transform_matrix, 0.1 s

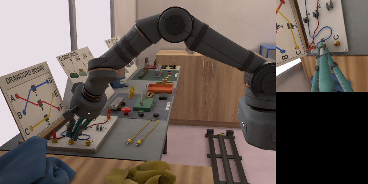R 702 89 56, 48 -34 -81, -82 -49 -28, 15. Base. Camera 296 1024 457, 18 -95 -25, -98 -19 0
matrix: 0.298 -0.825 0.480 0.702 -0.801 -0.490 -0.345 0.089 0.519 -0.282 -0.807 0.056; gripper: 0.015
base: 0.000 0.000 0.000

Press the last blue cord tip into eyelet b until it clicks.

matrix: 0.300 -0.825 0.479 0.701 -0.802 -0.490 -0.343 0.090 0.517 -0.281 -0.808 0.047; gripper: 0.000
